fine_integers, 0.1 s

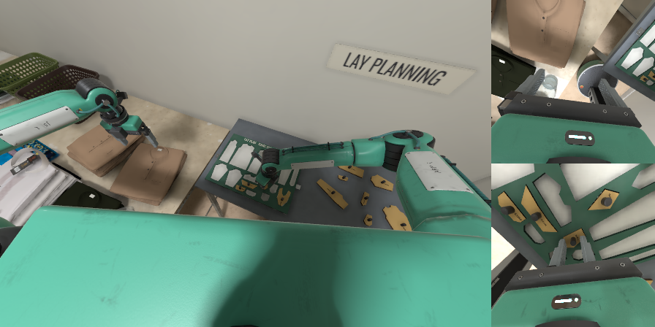R 449 -65 32, 1 0 -100, 79 -61 0, 28. L 486 439 249, 0 0 -100, 0 -100 0, 110. Base. Camera 123 7 746, 51 4 -86, 7 -100 0
44896,-6457,3231,-28215,-13805,-112,2848,48566,43856,24921,31401,6,-17,11000,0,0,0

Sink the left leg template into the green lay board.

44953,-7162,5059,-28515,-13189,-91,2848,48551,43844,24938,31411,8,-17,11000,4,15,3
